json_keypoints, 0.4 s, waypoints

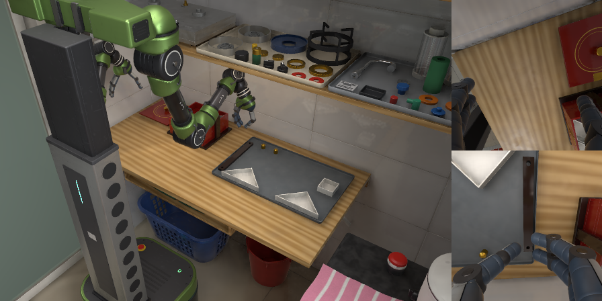R 538 -254 180, -1 8 -100, -9 99 8, 13, tips 0 -16 145, 12 14 146, -12 14 146. L 401 344 237, 0 0 -100, 91 -41 0, 126, tips 0 75 145, 12 -74 147, -12 -74 147. Base. Camera -796 -1097 1183, 66 47 -59, 57 -82 -1
{"right": {"points": [539.5, -263.8, 299.5, 539.4, -270.3, 178.5, 536.4, -237.9, 181.2], "thumb": [0.0, -15.7, 145.2], "index": [11.5, 14.0, 146.5], "middle": [-11.5, 14.1, 146.0]}, "left": {"points": [401.5, 343.7, 357.1, 468.2, 314.2, 237.0, 334.7, 373.6, 237.2], "thumb": [0.0, 75.2, 145.4], "index": [11.5, -74.1, 146.5], "middle": [-11.5, -74.1, 146.5]}, "base": [0.0, 0.0, 0.000]}

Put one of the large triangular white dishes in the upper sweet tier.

{"right": {"points": [482.2, -420.7, 251.7, 477.6, -431.9, 131.2, 489.5, -401.6, 132.3], "thumb": [0.0, -15.8, 145.2], "index": [11.5, 13.3, 146.4], "middle": [-11.5, 14.2, 146.0]}, "left": {"points": [401.6, 343.2, 357.2, 468.3, 313.8, 237.1, 334.8, 373.2, 237.3]}}
